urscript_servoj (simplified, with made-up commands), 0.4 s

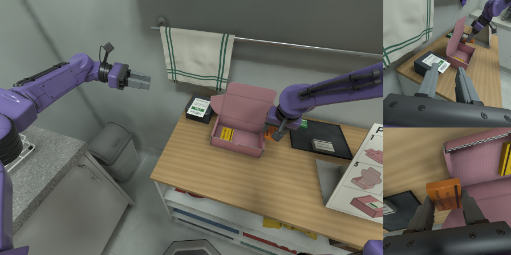R joints 156 12 -5 115 -22 -32 48, 504 -336 958, 25 -12 -96, 42 91 0, 49. L joints 104 31 59 49 35 -90 113, 657 134 1090, 0 -95 -31, -100 -1 2, 33. Torso joints 728. Base. Camera 127 -4 1441, 65 -4 -76, -5 -100 0
right: servoj([2.7297, 0.2167, -0.0790, 2.0033, -0.3850, -0.5640, 0.8422])
right: rq_move(121)
left: servoj([1.8187, 0.5456, 1.0296, 0.8485, 0.6164, -1.5775, 1.9691])
left: rq_move(165)
set_torso([0.728])
set_base([0.000, 0.000, 0.0000])

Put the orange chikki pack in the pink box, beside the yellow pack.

right: servoj([2.5548, -0.1085, -0.0203, 2.0171, -0.4385, -0.1818, 0.9524])
right: rq_move(125)
left: servoj([1.8203, 0.5446, 1.0288, 0.8511, 0.6147, -1.5733, 1.9684])
set_base([0.000, 0.000, -0.0002])
